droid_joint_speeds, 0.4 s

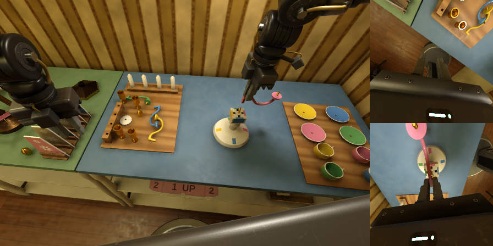R joints 120 39 -118 113 -71 18 76, 490 -280 985, 1 4 -100, -100 7 0, 9. L joints 126 36 -113 131 -70 21 10, 411 234 1013, 0 0 -100, 12 -99 0, 28. Torso joints 693. Base. Camera 122 -13 1380, 59 -9 -80, -16 -99 0

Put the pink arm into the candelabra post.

[-0.05, -0.02, -0.01, 0.01, -0.03, -0.06, 0.17, 1.00, 0.00, -0.01, 0.01, 0.01, 0.00, 0.00, 0.02, 0.75, 0.000, 0.000, 0.000, 0.000]
